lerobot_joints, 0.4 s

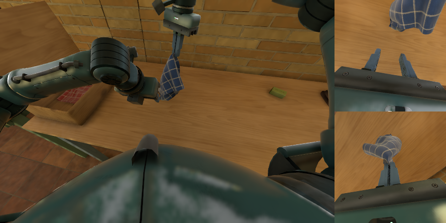R joints 116 23 -104 71 117 -90 -81, 537 -106 294, 1 9 -100, 78 62 7, 3. L joints 82 27 -74 127 65 -93 74, 396 13 206, 42 -24 -88, -36 -93 8, 48. Torso joints 372. Base. Head -8 52. Camera 104 -11 493, 61 -9 -79, -14 -99 0
{"right_j1.pos": 115.7, "right_j2.pos": 22.6, "right_j3.pos": -103.9, "right_j4.pos": 71.3, "right_j5.pos": 116.7, "right_j6.pos": -90.0, "right_j7.pos": -81.4, "right_grip.pos": 3, "left_j1.pos": 81.8, "left_j2.pos": 26.8, "left_j3.pos": -73.5, "left_j4.pos": 126.5, "left_j5.pos": 64.8, "left_j6.pos": -93.3, "left_j7.pos": 74.3, "left_grip.pos": 44, "t1.pos": 372.1, "forward.pos": 0.0, "left.pos": 0.0, "turn_left.pos": 0.0, "pan.pos": -8.0, "tilt.pos": 52.1}

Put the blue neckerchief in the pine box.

{"right_j1.pos": 117.4, "right_j2.pos": 22.8, "right_j3.pos": -106.2, "right_j4.pos": 72.8, "right_j5.pos": 117.5, "right_j6.pos": -87.9, "right_j7.pos": -67.2, "right_grip.pos": 4, "left_j1.pos": 85.8, "left_j2.pos": 18.9, "left_j3.pos": -74.8, "left_j4.pos": 124.1, "left_j5.pos": 59.0, "left_j6.pos": -96.5, "left_j7.pos": 79.1, "left_grip.pos": 47, "t1.pos": 372.6, "forward.pos": 0.0, "left.pos": 0.1, "turn_left.pos": 0.0, "pan.pos": -8.0, "tilt.pos": 52.0}
